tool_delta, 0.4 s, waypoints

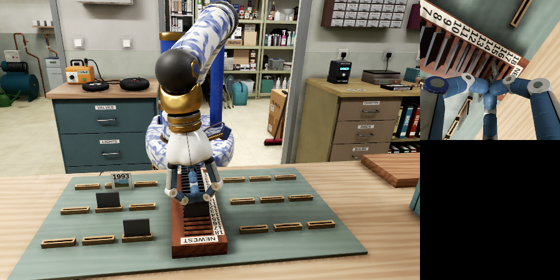R -21 322 482, 13 99 -5, 12 -6 -99, 1, tips 0 -11 132, 5 4 132, -7 4 132. Base. Camera 414, 1 37 93, 100 -2 0

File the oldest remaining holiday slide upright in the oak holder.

R494498516500502499499t500507496i491494493m508495493 B500500500
